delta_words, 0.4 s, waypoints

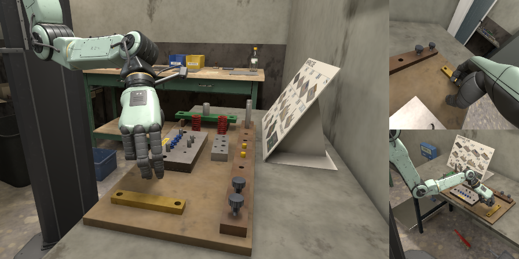R -80 250 490, 10 100 0, 4 -1 -100, 40, tips 19 27 149, 31 86 150, 8 85 150, -14 49 79. Base. Camera 321, 0 33 94, 100 -2 0

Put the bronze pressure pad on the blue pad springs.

R left 3 down 7 near 44 cw 10 tipleft 4 close 4t500503500i500498500m500499500r500499500 B500500500
